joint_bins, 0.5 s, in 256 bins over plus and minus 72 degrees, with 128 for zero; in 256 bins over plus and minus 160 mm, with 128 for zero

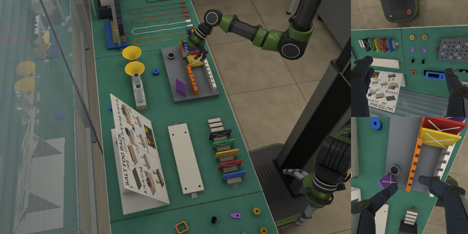R joints 44 -7 104 36 -70 119, 409 -443 190, 8 -3 -100, -98 -21 -7, 47, tips 0 -30 146, 12 24 146, -12 43 147. L joints 24 -8 139 -17 -107 -132, 367 339 371, 10 -26 -96, 24 94 -23, 126, tips 0 75 145, 12 -74 147, -12 -74 147. Torso joints 842. Base. Camera 807 560 1299, -17 -54 -83, -95 30 0

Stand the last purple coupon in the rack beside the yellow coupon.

103 130 115 121 141 113 57 128 135 126 128 123 127 128 120 127 128 128 128 128 128 128 255 128 128 128 128 128 128 128 128 128 128 128 128 128
